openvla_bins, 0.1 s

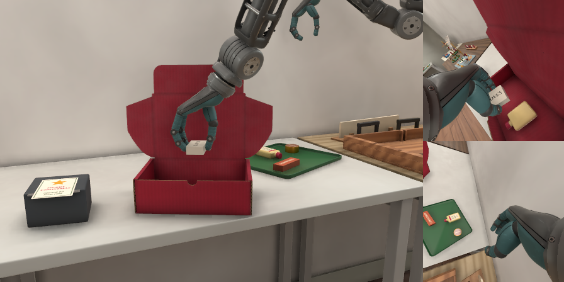R 344 -380 1354, 25 96 13, -90 18 39, 40, tips 15 19 124, 21 74 125, 4 75 125, -12 75 122. L -35 7 876, 1 97 23, 98 3 -17, 35, tips 14 -20 124, 21 -70 125, 4 -70 126, -13 -69 122. Base. Camera 1145, -1 -97 -22

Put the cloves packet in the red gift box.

128 128 128 128 128 128 107 128 128 128 128 128 128 128 128 128 128 128 128 116 138 129 129 123 126 53 128 128 128 128 128 128 128 128 128 128 128 128 128 128 128
